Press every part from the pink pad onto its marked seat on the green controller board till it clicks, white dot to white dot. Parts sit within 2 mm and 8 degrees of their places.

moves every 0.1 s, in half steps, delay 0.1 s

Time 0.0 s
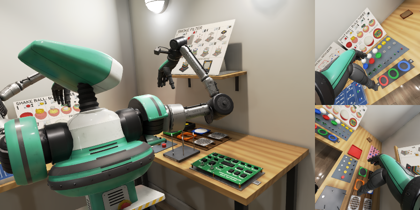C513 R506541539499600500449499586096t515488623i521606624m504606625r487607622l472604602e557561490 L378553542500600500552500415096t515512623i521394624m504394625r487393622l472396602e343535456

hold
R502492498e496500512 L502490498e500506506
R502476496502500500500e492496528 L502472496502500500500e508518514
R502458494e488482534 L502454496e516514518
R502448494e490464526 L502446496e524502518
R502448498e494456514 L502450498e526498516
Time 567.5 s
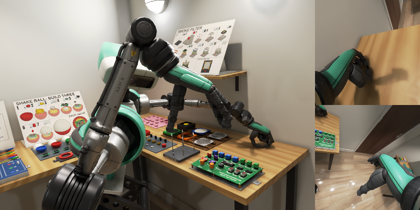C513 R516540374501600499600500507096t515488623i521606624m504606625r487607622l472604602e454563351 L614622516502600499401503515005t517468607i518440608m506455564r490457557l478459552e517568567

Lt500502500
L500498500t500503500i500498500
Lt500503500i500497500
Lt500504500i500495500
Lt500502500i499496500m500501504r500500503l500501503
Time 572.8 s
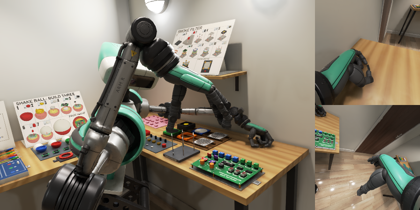C513 R516540374500600499600500507096t515488623i521606624m504606625r487607622l472604602e454563351 L613623516493583444401502516009t518471606i518436608m506457574r490460566l479461559e512581571

Lt500496500i501506500
Lt500499500i500501499
Lt500500499i500502498
Lt500498498i501504497m500500497r500500497l500500498
L500500498
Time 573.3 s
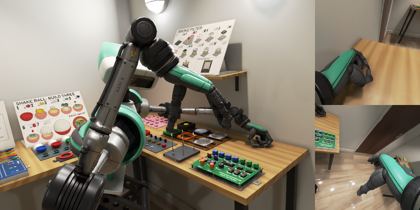C513 R516540374500600499600500507096t515488623i521606624m504606625r487607622l472604602e454563351 L613623516493583444401502516006t518469606i518439608m506457573r490460565l479461559e512581571

Lt500497499i501505499m500500497r500500497l501500497
Lt500498499i500504499m500500497r500500497
L500500500t500499499i500503499m500500497l501499498
Lr500499498l500499498
L500498500m500499499
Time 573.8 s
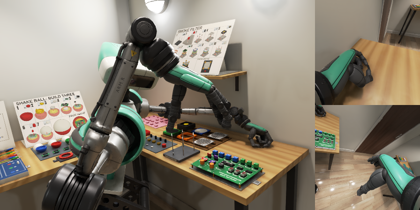C513 R516540374501600499600500507096t515488623i521606624m504606625r487607622l472604602e454563351 L613623516493583444401502516006t518469607i518439608m506457568r490459561l479460555e512581571

L500494500
L500492500502500498500
L500490500506500498500
L498490500516500498500
L498490500524498496500
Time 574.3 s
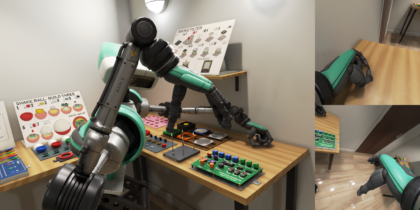C513 R516540374500600499600500507096t515488623i521606624m504606625r487607622l472604602e454563351 L613622516493585447401503517006t518469607i518439608m506456567r490459560l479460554e512580571

L500490498530500494500
L500492496536500494500
L498494494540500494500
L498496496540500492500
L498496496538500492500
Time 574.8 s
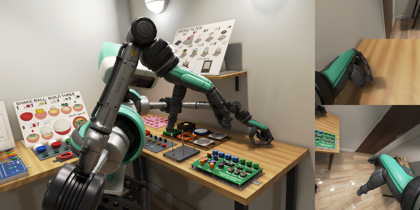C513 R516540374500600499600500507096t515488623i521606624m504606625r487607622l472604602e454563351 L613620516500598480402503517006t518469607i518439608m506456567r490459560l479460554e515572570

L500496496538500494500
L500498496538500494500e516472478
L498498496540500494500
L498498496540500494500
L498498496538500494500
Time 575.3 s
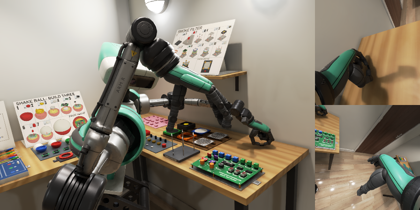C513 R516540374500600499600500507096t515488623i521606624m504606625r487607622l472604602e454563351 L614620517506599513402503518006t518469607i518439608m506456567r490459560l479460554e518566566

L498500496538500492500
L500500496538500492500
L500500496540500494500
L498500496540500494500
L498502496538500494500e512490460
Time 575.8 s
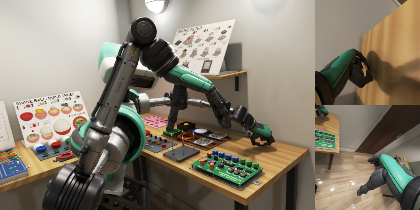C513 R516540374500600499600500507096t515488623i521606624m504606625r487607622l472604602e454563351 L614619517512587547402503519006t518469607i518439608m506456567r490459560l479460554e521563557

L500502496536500494500
L500502498536500494500
L498502498534500494500
L498500498528500494500
L498502498522500496500
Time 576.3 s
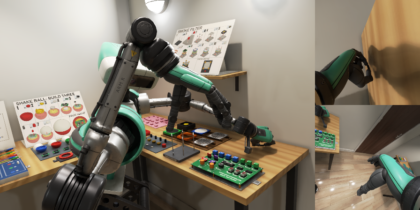C513 R516540374500600499600500507096t515488623i521606624m504606625r487607622l472604602e454563351 L614619517517567573402503520006t518469607i518439608m506456567r490459560l479460554e524563547

L498502498516500498500
L500500498512500498500
hold
hold
hold
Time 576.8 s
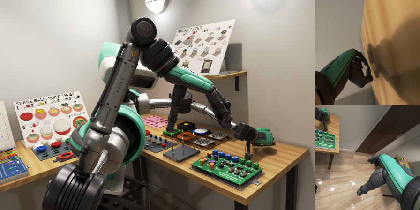C513 R516540374500600499600500507096t515488623i521606624m504606625r487607622l472604602e454563351 L614619517518558580402502521006t518469607i518439608m506456567r490459560l479460554e525564542

hold
L500502502
L500504504
hold
L500502502
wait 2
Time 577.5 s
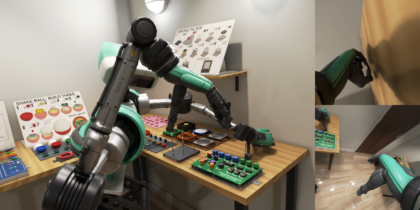C513 R516540374500600499600500507096t515488623i521606624m504606625r487607622l472604602e454563351 L614620518518558580402502521006t518469607i518439608m506456567r490459560l479460554e525564542

L500500500
L498502500
hold
L500500500
L500500498
L500502498
hold
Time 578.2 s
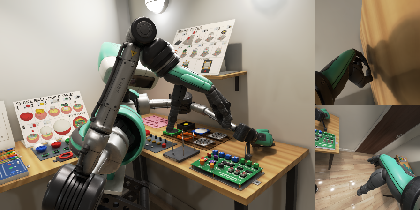C513 R516540374500600499600500507096t515488623i521606624m504606625r487607622l472604602e454563351 L614620518518558580402502521006t518469607i518439608m506456567r490459560l479460554e525564542

hold
L498502500
hold
hold
L500502498
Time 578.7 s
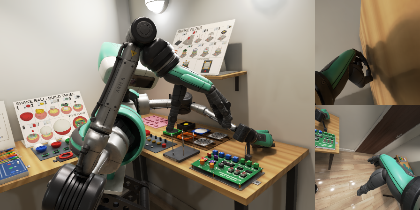C513 R516540374500600499600500507096t515488623i521606624m504606625r487607622l472604602e454563351 L614621518518558580402502521006t518469606i518439608m506456567r490459560l479460554e525565542

hold
L500498500
hold
hold
hold
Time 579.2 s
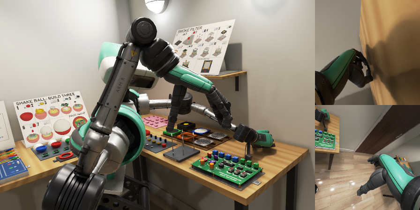C513 R516540374500600499600500507096t515488623i521606624m504606625r487607622l472604602e454563351 L614621517518558580402502521006t518469606i518439608m506456567r490459560l479460554e525565542

hold
hold
L500500500
hold
hold
L498502498
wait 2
